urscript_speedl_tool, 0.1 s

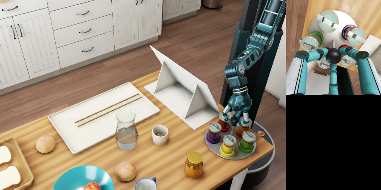R 418 1017 1018, 0 100 1, -48 -1 88, 33, tips 0 -24 150, 22 12 151, -22 12 151. Base. Camera 1155, 0 65 76, 100 0 0

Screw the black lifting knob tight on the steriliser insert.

speedl(in_tool([-0.001, 0.003, 0.000, 0.04, -0.02, 1.93]), a=5)
rq_move(224)
set_thumb([0.000, 0.000, 0.000])
set_index([0.000, 0.000, 0.000])
set_middle([0.000, 0.000, 0.000])
set_base([0.000, 0.000, 0.00])
